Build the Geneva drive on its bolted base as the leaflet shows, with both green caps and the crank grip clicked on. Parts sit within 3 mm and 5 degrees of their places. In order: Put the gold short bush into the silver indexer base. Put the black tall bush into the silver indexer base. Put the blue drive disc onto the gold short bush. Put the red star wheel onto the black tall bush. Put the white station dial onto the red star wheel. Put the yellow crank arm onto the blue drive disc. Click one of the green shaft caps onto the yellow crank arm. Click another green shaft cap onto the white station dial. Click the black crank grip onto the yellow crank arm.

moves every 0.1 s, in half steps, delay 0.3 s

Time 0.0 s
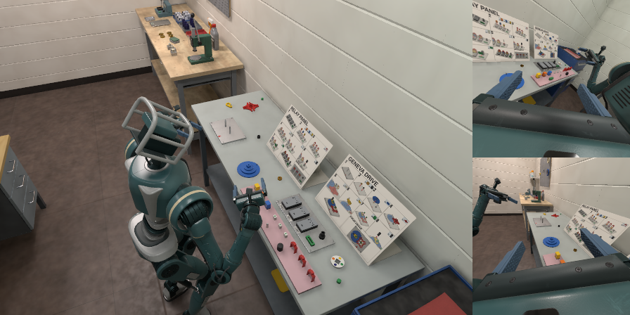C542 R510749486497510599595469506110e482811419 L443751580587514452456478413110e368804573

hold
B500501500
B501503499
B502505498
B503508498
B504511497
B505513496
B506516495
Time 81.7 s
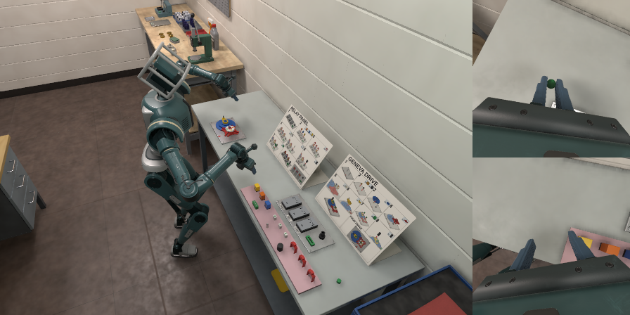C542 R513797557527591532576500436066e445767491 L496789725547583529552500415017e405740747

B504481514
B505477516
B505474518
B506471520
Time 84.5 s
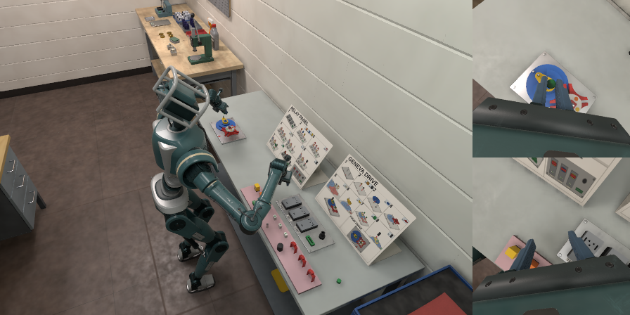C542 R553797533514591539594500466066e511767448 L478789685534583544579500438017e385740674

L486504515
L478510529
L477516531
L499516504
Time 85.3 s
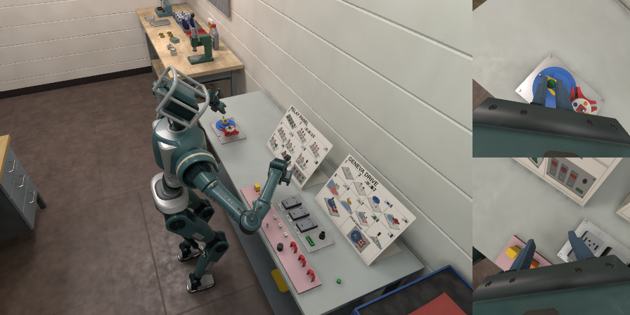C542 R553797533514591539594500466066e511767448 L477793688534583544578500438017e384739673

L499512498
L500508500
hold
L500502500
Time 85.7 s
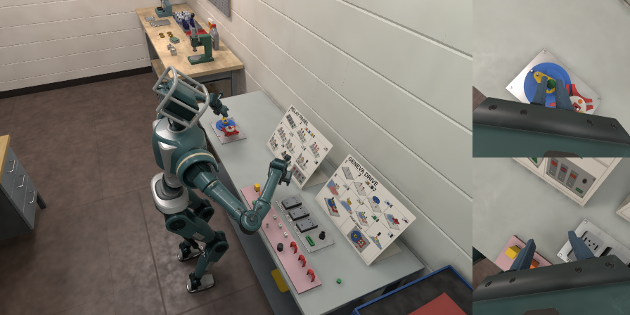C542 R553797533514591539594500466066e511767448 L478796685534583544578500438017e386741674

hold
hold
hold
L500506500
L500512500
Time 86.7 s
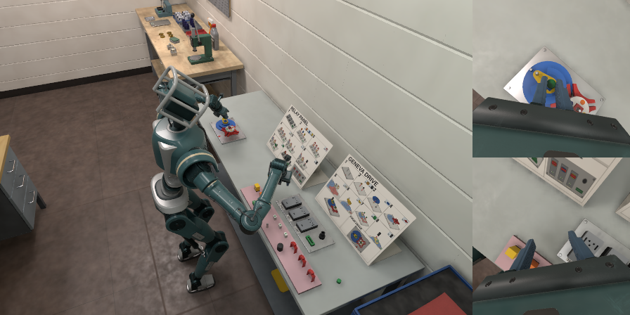C542 R553797533514591539594500466066e511767448 L479799685534583544579500438017e387742675

L500510500
L500512500
L500512500
L500514500
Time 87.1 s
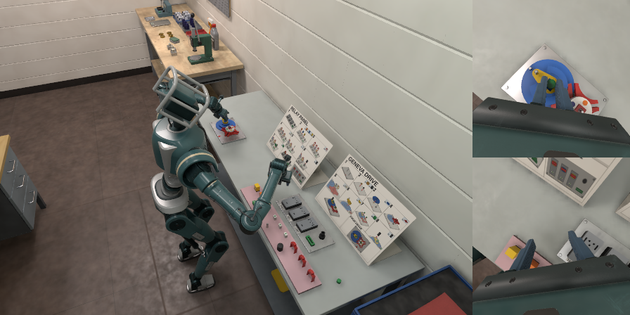C542 R553797533514591539594500466066e511767448 L478802685534583544579500438017e387742675

L500518500
L500518500498500501500
hold
hold
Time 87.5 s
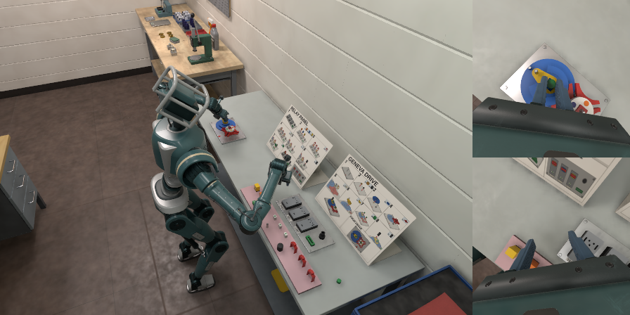C542 R553797533514591540594500466066e511767448 L478803685535582545579500438017e387742675

L500510500
L500504500
L502498499
L502496499
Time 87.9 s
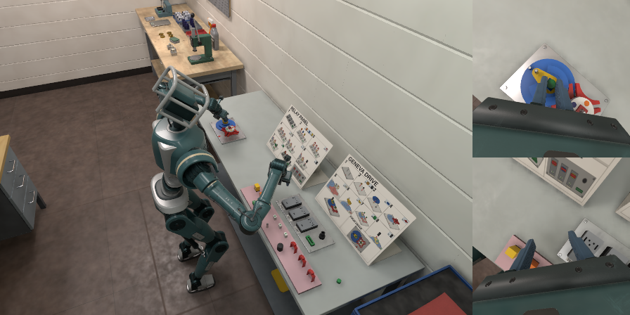C542 R553797533514591540594500466066e511767448 L478803685535582545579500438017e387742675

L502494499
hold
hold
R506500487500504500474 L500494500502500499514
R513500472500510500500 L500494500502500499509
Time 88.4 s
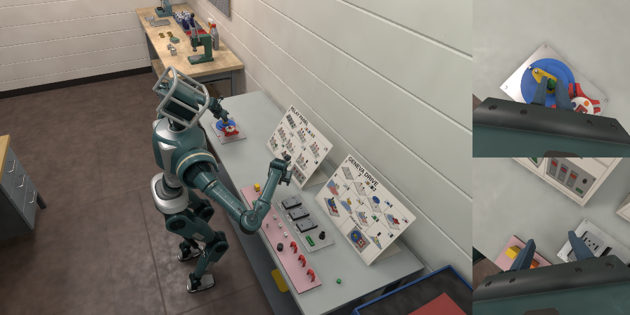C542 R553797533514591539594500466066e511767448 L478803685534583544579500438017e387742675

R522500450500518500500
R533500431502526499500
R541500413502532499500 L500502500
R544500404500536500500 L500500500
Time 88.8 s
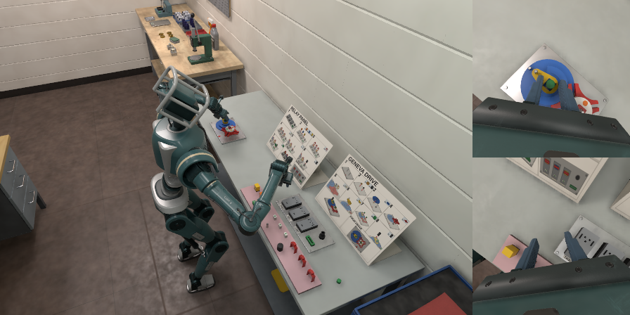C542 R556797527517591538591500459043e509765444 L479802685535583544579500438026e387742675

R545498401500538500500 L503490503498500501500
R546498403500538500500 L509480507
R546500403500536500500 L526470520495502504500
R545500401499536498500 L547466536492504507500
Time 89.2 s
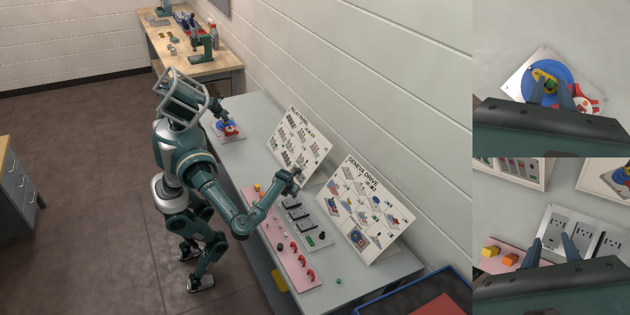C542 R565797507527591533577500437040e500757434 L479801686534583544579500438026e387742675

R545498399499536498500 L564468549490504508500
R545500399500536500500 L571474555488504508500
R545500399502538499500 L568490554489504510500
R545500399499538498500 L559508547492504507500
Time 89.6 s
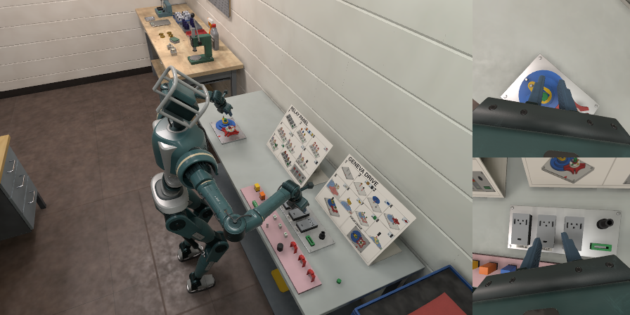C542 R575797486535590525557500418040e494749428 L488794693532587539577500437026e396746677

R543498400499536498500 L538520529495502504500e543510502
R542498402500536500500 L515522512
R543500400500538500500 L503516503
R544500402499536498500
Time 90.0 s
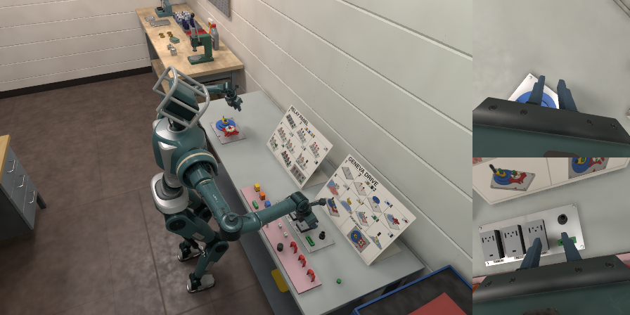C542 R584796464541590514532500405040e492745427 L501795702528591531575500434026e411751678

R544498402499536498500
R543498400499536498500
R541500400497536499500
R542500402497536499500
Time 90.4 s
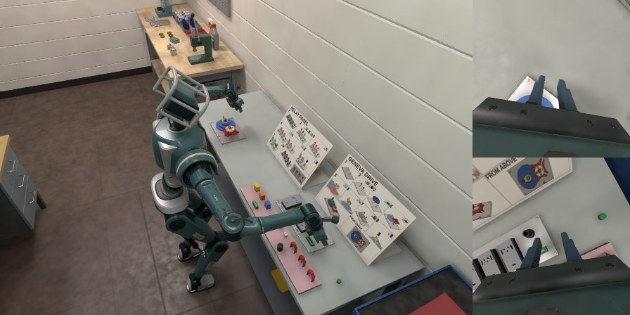C542 R594796441544590503505501400040e495749429 L501797703528591532576500435026e411751678

R540502409500534500500
R534506422500530500500
R525510444497522499500
R515512469497512499500
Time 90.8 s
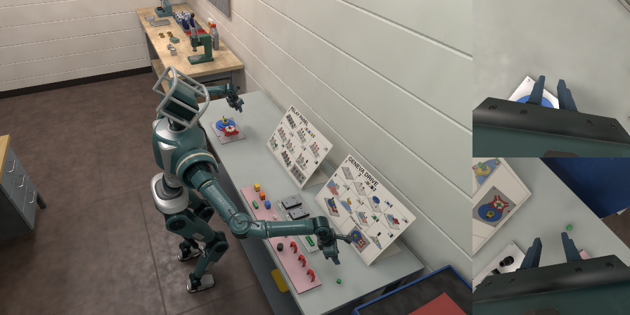C542 R602796420543590491478501402040e505755437 L501797703528591532576500435026e411751678

R508510487497506499500
R503508497
R500506500
R500504500
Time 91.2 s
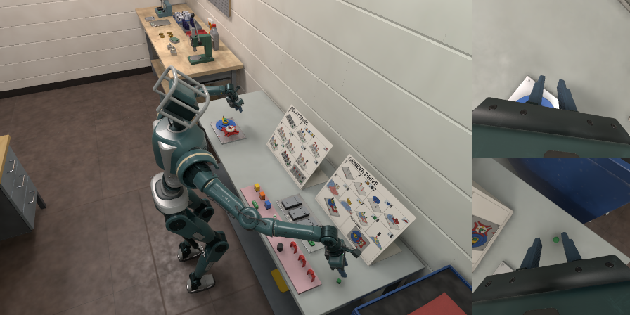C542 R606799412542590486467501406040e511755443 L501797703528591532576500435026e411751678

hold
hold
hold
R500512500
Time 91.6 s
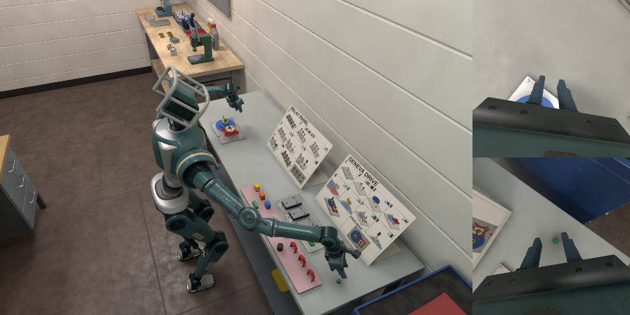C542 R606800412542589485467500406040e511755443 L501797703528591532576500435026e411751678

R498528501
R496548499
R496560499500500500490
R496564499
R496558499500500500487
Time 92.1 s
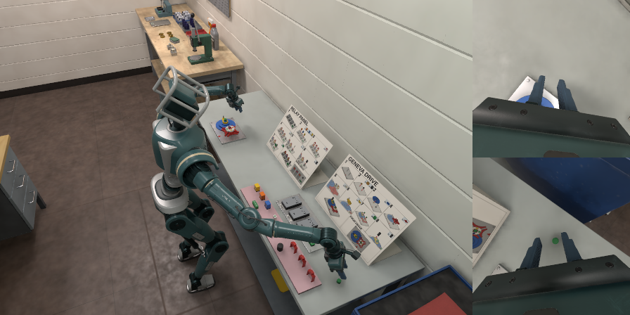C542 R606804412542589485467500406040e511757443 L501797703528591532576500435026e411751678

R498542501
R499526498
R500512500
hold
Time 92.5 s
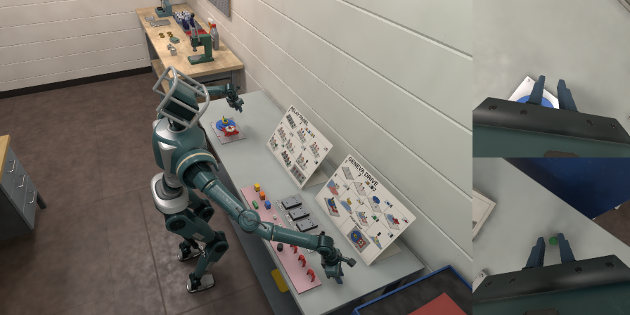C542 R605817411542589485467500406026e511761445 L501797703528591532576500435026e411751678

hold
R500500500500500500474
hold
hold
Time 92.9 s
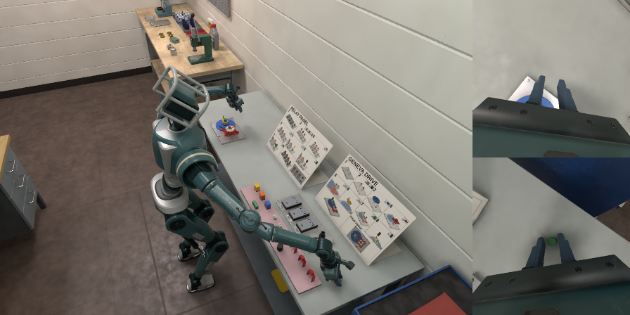C542 R605819411542589485467500406026e511762445 L501797703528591532576500435026e411751678

hold
hold
hold
R500488500
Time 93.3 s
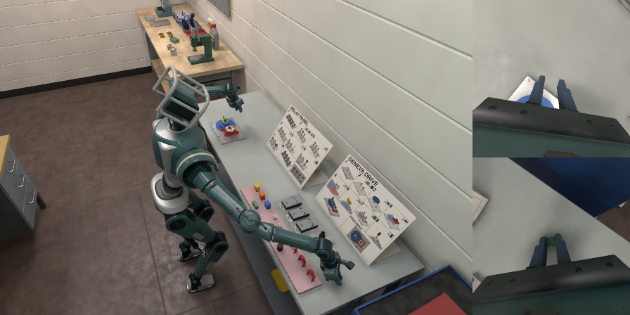C542 R605819411542589485467500406017e511762445 L501797703528591532576500435026e411751678

R499472503
R494450513500496500500
R487434528500492500500
R476434551500488500500
R465448574501484502500
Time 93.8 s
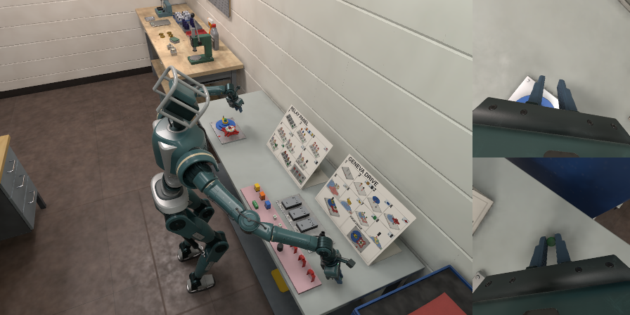C542 R604813413543589486468500405017e509760442 L501797703528591532576500435026e411751678

R458468591501482502500
R456484598503480501500
R455492599503478501500
R453494600503478501500
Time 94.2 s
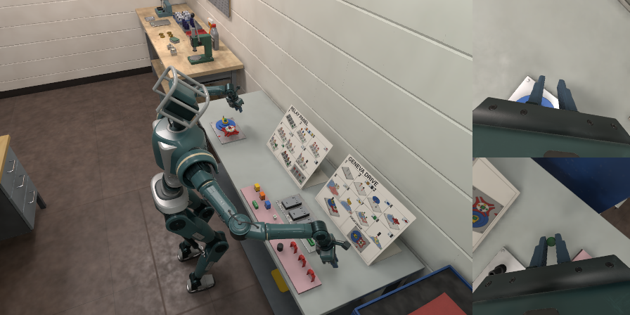C542 R597802428544589489478499402017e498753431 L501797703528591532576500435026e411751678

R452494598503480501500
R453494600503480501500
R455492599500478500500
R456492598500478500500
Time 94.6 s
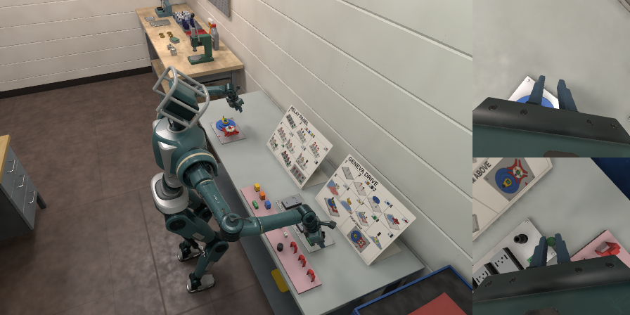C542 R586800452545589498496500400017e492745427 L501797703528591532576500435026e411751678

R455492599502478499500
R455492599503480501500
R453492600501480502500
R455494599500480500500
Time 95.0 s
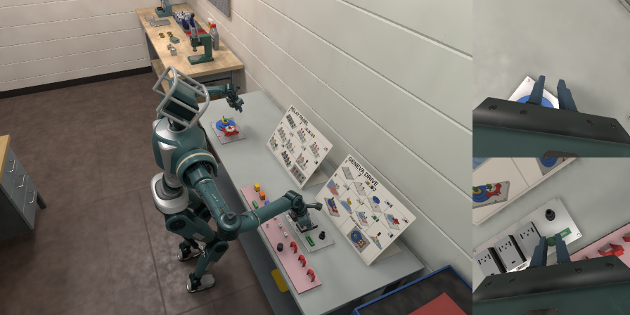C542 R577798471545589504510500400017e491743426 L501797703528591532576500435026e411751678

R455494599500478500500
R453492600500478500500
R454492597500480500500
R454492597501480502500
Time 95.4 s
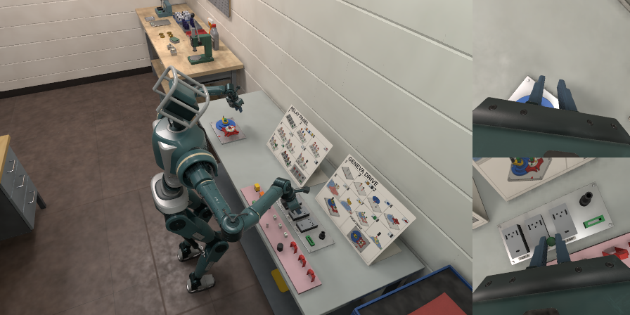C542 R567796492543589511525500403017e495751429 L501797703528591532576500435026e411751678

R454492597501480502500
R454494597500478500500
R452494598500478500500e546538562
R453492600500480500500
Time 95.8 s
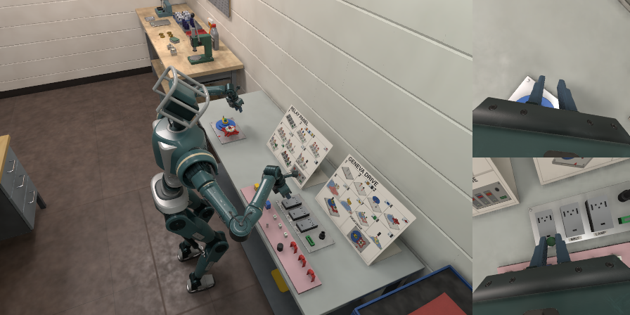C542 R557795514541590518540500408017e504763438 L501797703528591532576500435026e411751678

R452492598500480500500
R452492598501478502500
R451492596503480501500
R451492596502480499500
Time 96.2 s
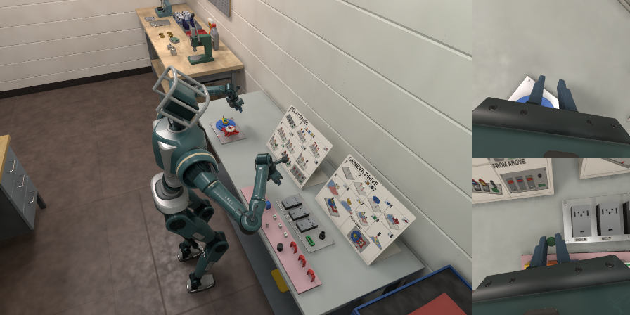C542 R547793535538590524554499416017e514771454 L501797703528591532576500435026e411751678

R452492598500478500500
R452492598500478500500e531496593
R453492595500480500500e530482585
R453492595502480499500e521484588
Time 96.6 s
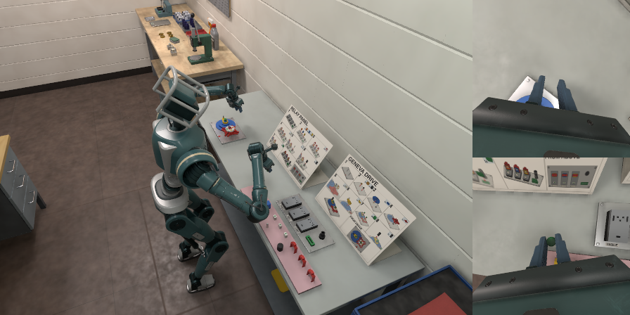C542 R536791557533590530567500425017e522776474 L501796703528591532576500435026e411751678

R457492588502482499500
R460494578500484500500
R471496555500488500500
R484496533503492501500
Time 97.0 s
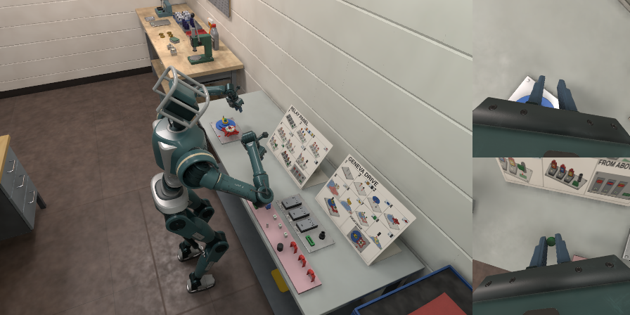C542 R526789577529589534577500436017e527773493 L501796703528591532576500435026e411751678

R492498513
R497500503500498500500
hold
hold
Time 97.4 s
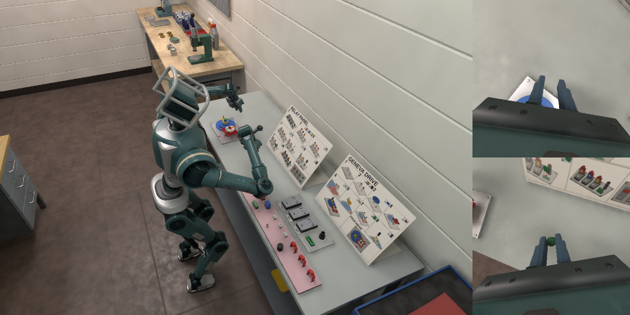C542 R522789586526589537581501441017e527772501 L501797703528591532576500435026e411751678

hold
B500503501
B501507504
L499500503 B502512507
B503517510
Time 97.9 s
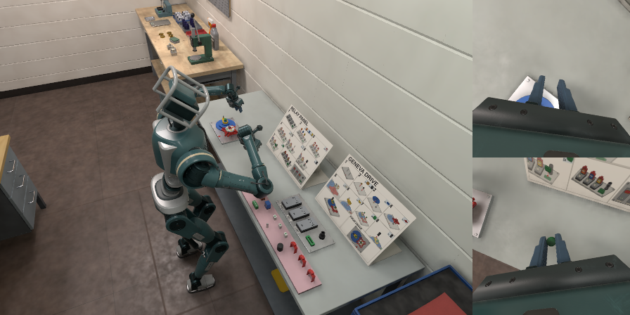C542 R522789586526589537581500442017e526772502 L501796703528591532576500435026e411751679

B503521513
B503525515
B504528517
B504531519
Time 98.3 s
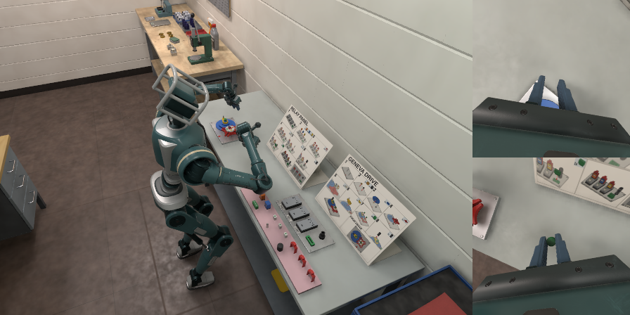C542 R519789596525589537583500444017e526772511 L494796712527591533578500437026e405751685

B504533521
B505535521
B505537522
B505537522
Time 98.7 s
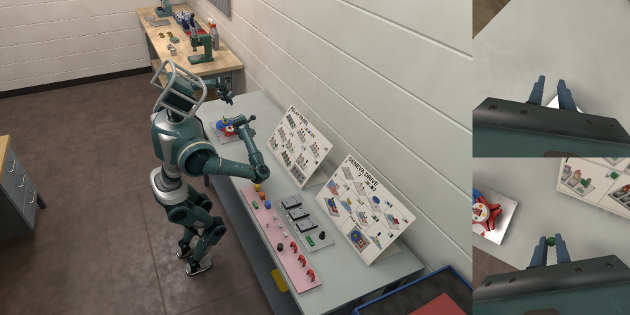C542 R511789617523589539586500449017e524772530 L479796731525591534582500442026e394751697

B505536522
B505536522
B504534521
B504532520
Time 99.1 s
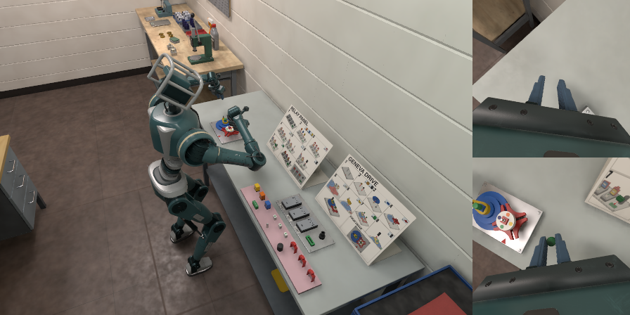C542 R503789636520589540589500455017e520772553 L464796748523591536585500447026e379751710

B504529518
B504526516
B503522513
B502518511
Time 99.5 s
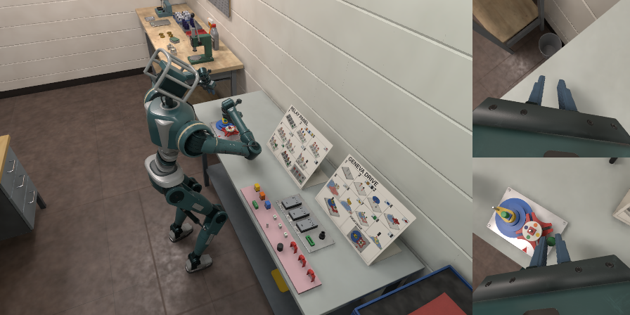C542 R493789655518589541592500460017e516772573 L447796764520591537588500452026e365751721

B502513508
B501508505
B501504502
hold
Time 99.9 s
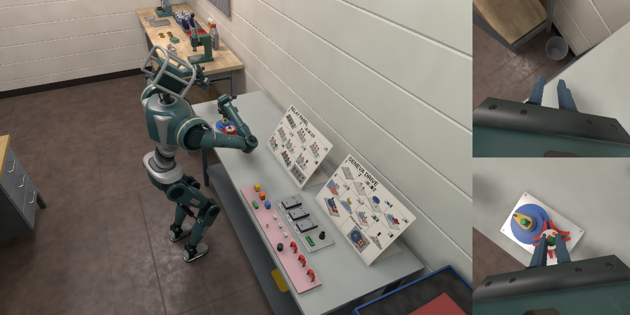C542 R487789665516589542593500463017e513772584 L438796773519591538590500455026e357751727

hold
hold
hold
R497506499
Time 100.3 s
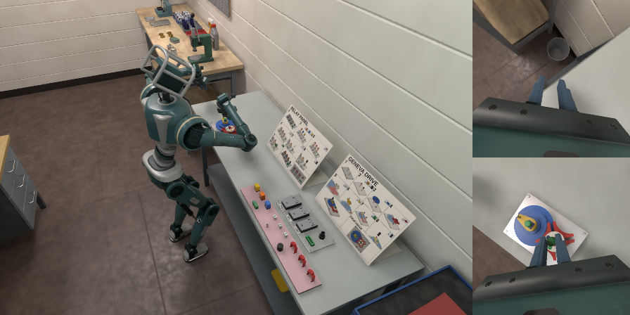C542 R486789666516589542593500464017e512772585 L437796774519591538590500456026e356751728

R497514497
R496524495
R496530495
R497528497
R497520499
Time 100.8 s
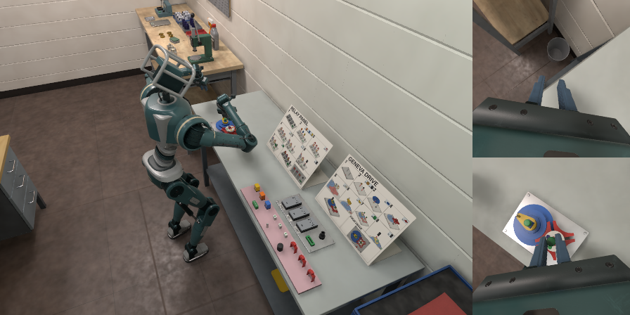C542 R486791666516589542593500464017e512774584 L437796774519591538590500456026e356751728

R498514501
R500512500
R502508499
R502506499
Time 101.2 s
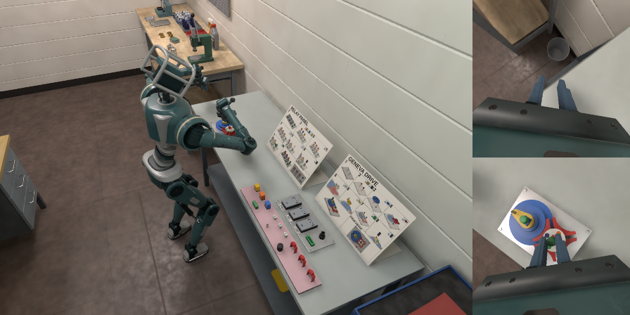C542 R485796665516589542593500464017e511776583 L437796774519591538590500456026e356751728

hold
hold
hold
R500506500
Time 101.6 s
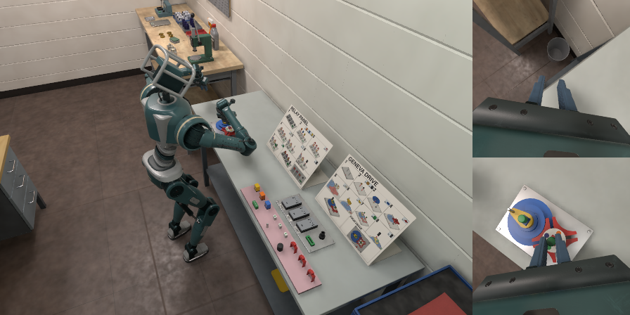C542 R485798665516589542593500464017e511777582 L437796774519591538590500456026e356751728

R500512500
R500516500
R500514500
R500512500
R500512500
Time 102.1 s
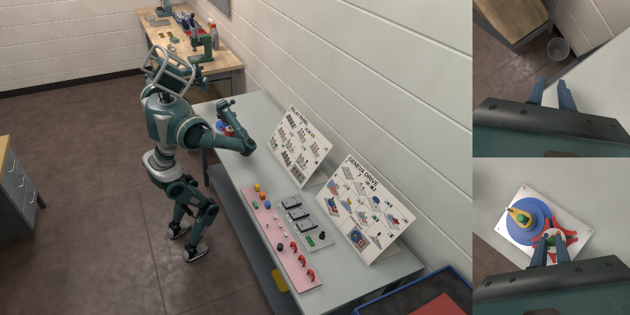C542 R485800665516589542593500464017e511778581 L437796774519591538590500456026e356751728

R500512500
R500510500
R500510500
R500512500
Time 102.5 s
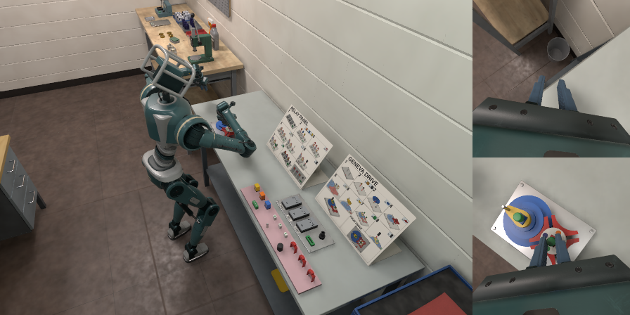C542 R485802665516589542593500464017e510779580 L437796774519591538590500456026e356751728

R500516500
R499520498
R500520500
hold
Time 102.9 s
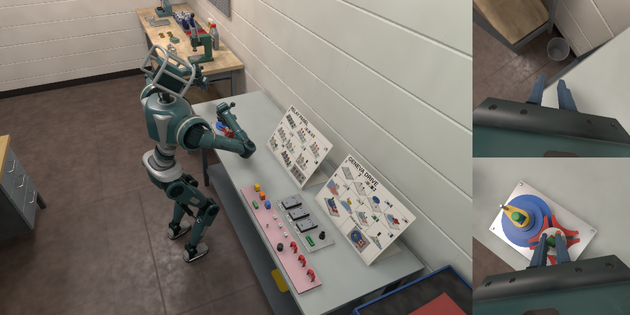C542 R485804665516589543593500464017e510779580 L437796774519591538590500456026e356751728

hold
R500512500
R500504500
R500498500
R500494500
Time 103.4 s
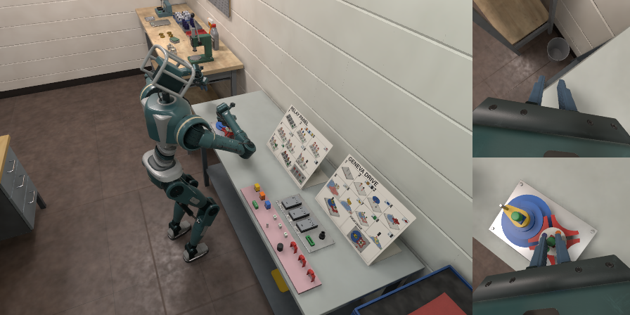C542 R485804665517589543593500464017e510779580 L437796774519591538590500456026e356751728

hold
hold
R500494500500500500514
R500494500500500500509
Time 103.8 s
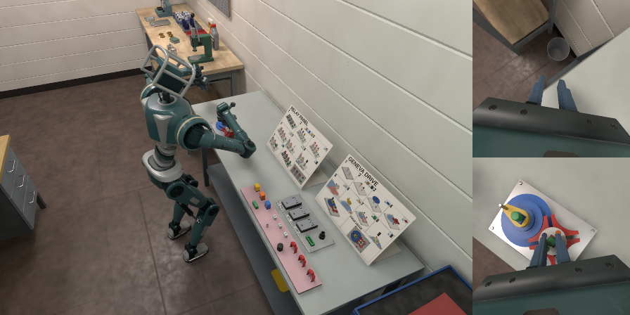C542 R485804665516590542593500464017e510779580 L437796774519591538590500456026e356751728

hold
hold
R502496499500502500500
R506486500
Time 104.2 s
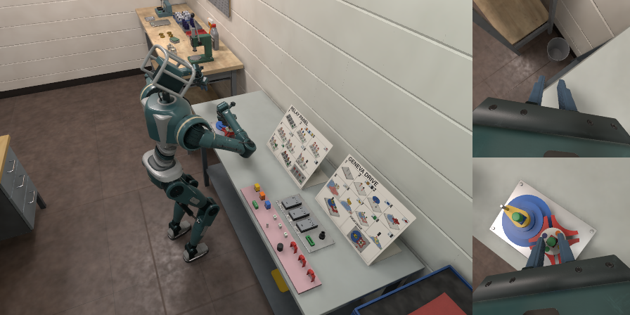C542 R486803665516589542593500464026e511779580 L437796774519591538590500456026e356751728

R525480504500508500500
R553478506500514500500
R581480507499522498516
R595486511500526500500
R601492511500528500500
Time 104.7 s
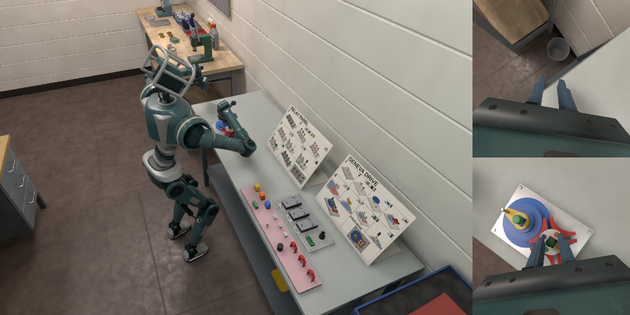C542 R489799666518589541592500460026e512776581 L437796774519591538590500456026e356751728

R606494511501528497500
R602494512501528497500
R601494511502528499500
R601494511502528499500
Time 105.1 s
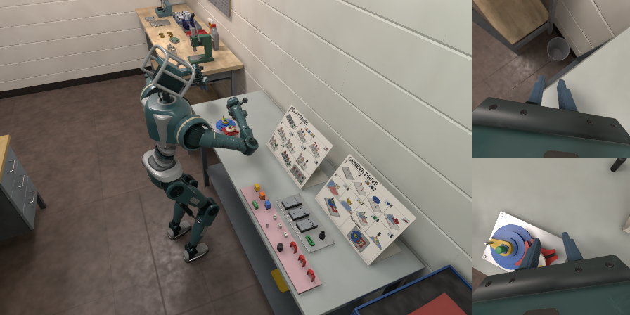C542 R510797668525590537582500443042e514773579 L437796774519591538590500456026e356751728

R603494510501528497500
R601494511499528498500
R600494511500528500500
R601496511502528499500
